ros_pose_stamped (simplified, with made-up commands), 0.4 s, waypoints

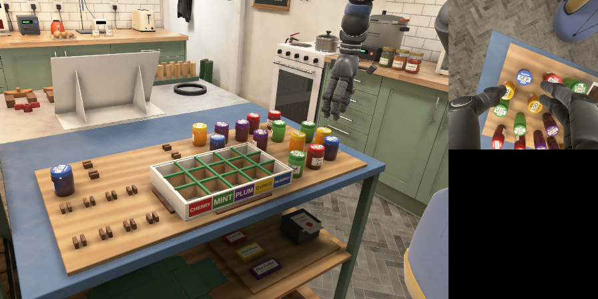R 12 -861 184, 1 1 -100, 66 75 1, 64, tips 0 -44 177, 15 42 178, -15 43 178. Base. Camera 424 172 525, -5 -90 -43, -100 3 5
pose: {position: {x: 0.0122, y: -0.8605, z: 0.1841}, orientation: {x: 0.353, y: 0.936, z: 0.006, w: 0.003}}
gripper: {position: 0.0641}
thumb: {thumb_x: 0.0000, thumb_y: -0.0440, thumb_z: 0.1768}
index: {index_x: 0.0152, index_y: 0.0424, index_z: 0.1781}
middle: {middle_x: -0.0152, middle_y: 0.0427, middle_z: 0.1784}
base: {forward: 0.0000, left: 0.0000, turn_left: 0.000}

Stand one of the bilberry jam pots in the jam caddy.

pose: {position: {x: 0.0120, y: -0.8604, z: 0.1169}, orientation: {x: 0.368, y: 0.930, z: 0.002, w: 0.004}}
gripper: {position: 0.0645}
thumb: {thumb_x: 0.0000, thumb_y: -0.0443, thumb_z: 0.1768}
index: {index_x: 0.0152, index_y: 0.0426, index_z: 0.1780}
middle: {middle_x: -0.0152, middle_y: 0.0430, middle_z: 0.1785}
base: {forward: -0.0001, left: 0.0000, turn_left: 0.000}
